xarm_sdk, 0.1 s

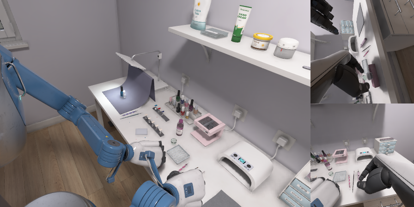R 571 -402 161, 26 56 -79, 91 -42 0, 0, tips 21 54 177, 23 78 178, 9 62 106, -14 57 94, -30 56 85. L 601 -202 64, 59 51 -63, -65 76 0, 24, tips 22 -35 177, 21 -99 178, 9 -61 105, -14 -57 94, -31 -55 85. Camera 262 -666 779, 47 66 -59, 83 -56 3
right.set_servo_cartesian([571.0, -401.9, 161.1, 179.6, -38.1, 65.4])
right.set_gripper_position(0)
right.move_thumb(21.3, 54.2, 177.0)
right.move_index(23.0, 78.4, 178.3)
right.move_middle(8.6, 61.5, 105.7)
right.move_ring(-14.3, 56.7, 93.7)
right.move_little(-30.1, 55.5, 84.6)
left.set_servo_cartesian([600.6, -202.4, 64.2, 180.0, 51.1, -139.5])
left.set_gripper_position(151)
left.move_thumb(21.7, -34.7, 176.7)
left.move_index(21.4, -99.1, 178.0)
left.move_middle(8.9, -61.4, 105.1)
left.move_ring(-13.9, -57.3, 93.6)
left.move_little(-30.6, -55.1, 85.0)

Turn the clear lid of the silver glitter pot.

right.set_servo_cartesian([571.1, -401.8, 161.1, 179.6, -38.1, 65.4])
right.move_thumb(21.3, 54.3, 177.0)
right.move_index(23.0, 78.6, 178.3)
right.move_ring(-14.5, 56.9, 93.7)
right.move_little(-30.0, 55.3, 85.2)
left.set_servo_cartesian([601.3, -201.6, 64.3, 180.4, 48.0, -139.0])
left.set_gripper_position(142)
left.move_thumb(21.6, -36.3, 176.7)
left.move_index(21.3, -97.2, 177.9)
left.move_middle(8.3, -61.6, 104.8)
left.move_ring(-14.0, -57.4, 93.6)
left.move_little(-30.3, -55.1, 85.1)
